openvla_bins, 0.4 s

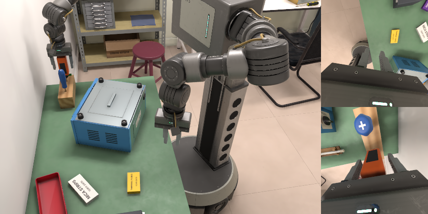R -490 -206 1525, -3 74 67, -98 10 -15, 75. L 38 113 1024, -2 74 67, -98 -14 14, 30. Base. Camera 1040, 2 -74 -67

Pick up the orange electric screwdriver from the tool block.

128 131 131 128 128 128 174 128 128 128 128 128 128 69 128 128 128
